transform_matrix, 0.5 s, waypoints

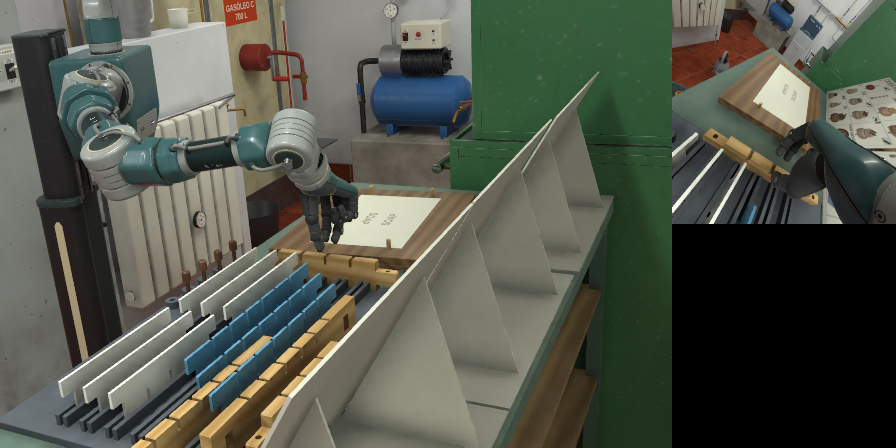R 552 -450 91, -1 1 -100, 35 94 1, 21, tips 15 29 125, 24 65 125, 6 65 125, -10 40 66, -22 39 59. Base. Camera 723 -1660 551, -12 93 -34, 99 10 -7
matrix: -0.938 0.347 -0.008 0.552 0.347 0.938 0.010 -0.450 0.011 0.007 -1.000 0.091; gripper: 0.021; thumb: 0.015 0.029 0.125; index: 0.024 0.065 0.125; middle: 0.006 0.065 0.125; ring: -0.010 0.040 0.066; little: -0.022 0.039 0.059
base: 0.000 0.000 0.000

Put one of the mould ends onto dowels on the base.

matrix: -0.938 0.347 -0.010 0.552 0.347 0.938 0.003 -0.451 0.011 -0.001 -1.000 0.062; gripper: 0.022; thumb: 0.015 0.028 0.124; index: 0.024 0.065 0.126; middle: 0.006 0.066 0.125; ring: -0.010 0.041 0.066; little: -0.021 0.039 0.059
